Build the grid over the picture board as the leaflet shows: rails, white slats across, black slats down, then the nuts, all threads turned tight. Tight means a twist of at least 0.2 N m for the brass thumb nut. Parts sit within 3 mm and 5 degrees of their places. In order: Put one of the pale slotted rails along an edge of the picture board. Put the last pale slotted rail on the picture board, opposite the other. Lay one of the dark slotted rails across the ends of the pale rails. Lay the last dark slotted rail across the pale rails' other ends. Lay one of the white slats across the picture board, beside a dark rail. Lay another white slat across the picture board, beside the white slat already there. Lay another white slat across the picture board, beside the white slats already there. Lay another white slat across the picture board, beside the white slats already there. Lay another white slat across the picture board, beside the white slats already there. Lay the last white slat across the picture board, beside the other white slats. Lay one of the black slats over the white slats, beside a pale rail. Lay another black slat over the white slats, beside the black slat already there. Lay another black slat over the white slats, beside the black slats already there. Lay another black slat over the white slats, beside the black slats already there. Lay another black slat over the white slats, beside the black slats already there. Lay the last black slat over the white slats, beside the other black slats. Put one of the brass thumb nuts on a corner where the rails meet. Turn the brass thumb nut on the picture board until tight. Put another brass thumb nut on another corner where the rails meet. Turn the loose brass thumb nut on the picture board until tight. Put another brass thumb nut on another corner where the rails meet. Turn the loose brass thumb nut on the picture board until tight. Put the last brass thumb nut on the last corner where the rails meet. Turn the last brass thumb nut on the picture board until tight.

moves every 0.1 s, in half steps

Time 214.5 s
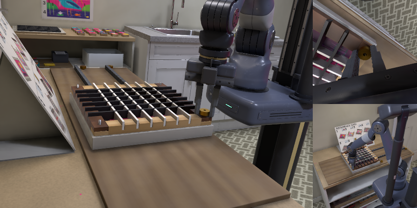C520 R533565422500600499596500472025e563445472

hold
R501498502
hold
R498488507
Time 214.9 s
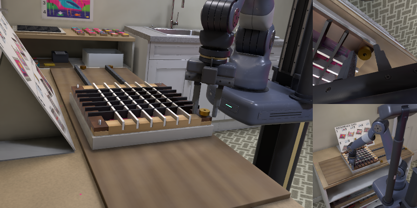C520 R533565422500600500596500472037e564445472

R494468516
R486464537500482500500
R477478563500450500500
R469490580500428500500
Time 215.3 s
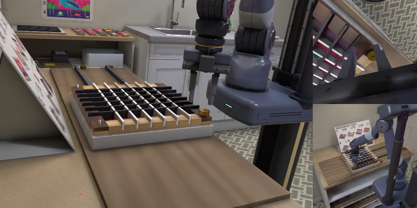C520 R530559430500600500599500489037e565441479

R467496585500422500500
R467500585500420500500
R468500582500422500500
R469500584502422499500
